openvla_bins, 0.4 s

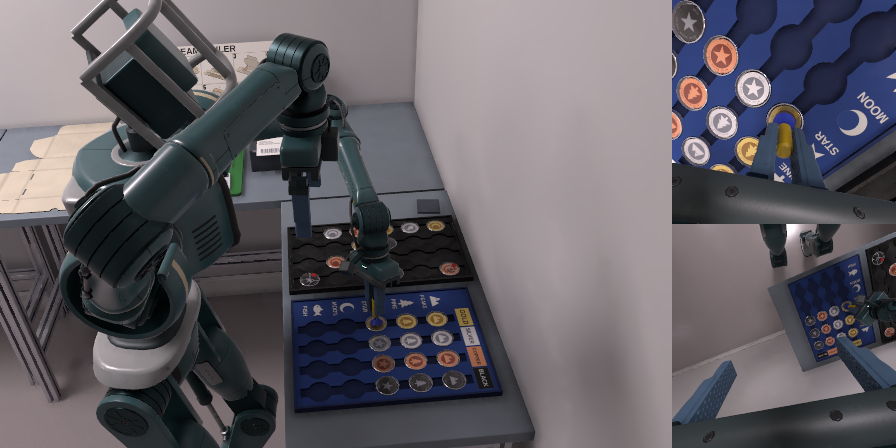R -38 -30 933, 4 79 61, 8 -61 79, 110. L 85 177 1423, 6 90 42, -58 -31 76, 15. Base. Camera 1059, -4 -79 -61

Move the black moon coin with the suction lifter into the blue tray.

128 128 128 128 128 128 255 128 122 125 128 129 129 0 128 128 128
